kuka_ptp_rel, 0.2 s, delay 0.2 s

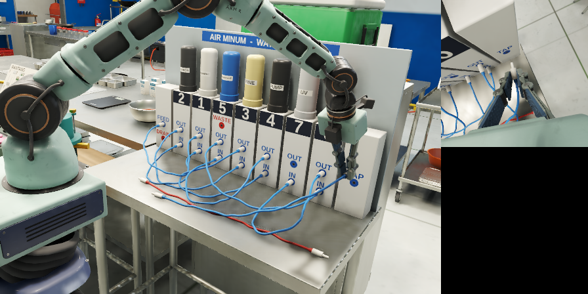R joints 42 48 2 73 17 39 -43, 603 -422 171, 41 -8 -91, -17 -99 1, 13. Torso joints 439. Base. Camera -316 -682 563, 76 55 -36, 60 -80 5

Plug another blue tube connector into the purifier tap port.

PTP_REL {A1 -0.57, A2 3.34, A3 0.21, A4 -4.05, A5 -0.47, A6 1.29, A7 -0.74}
GRIP(0.0)
